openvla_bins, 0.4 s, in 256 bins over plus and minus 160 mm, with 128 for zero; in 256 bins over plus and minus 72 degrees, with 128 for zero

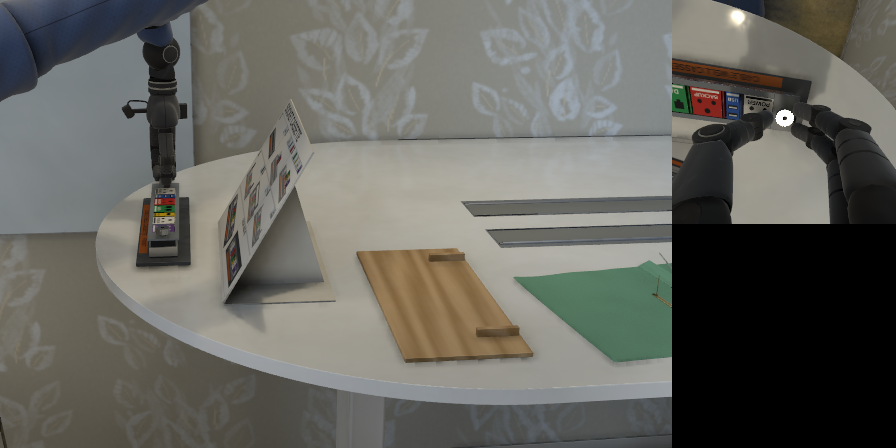R -368 -108 2145, -3 94 33, -24 -33 91, 24, tips 0 -26 177, 15 21 178, -15 21 178. Base. Camera 1728, 2 -95 -32

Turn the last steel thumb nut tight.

129 128 128 130 55 104 44 128 129 128 128 130 129 128 129 128 128 128 128
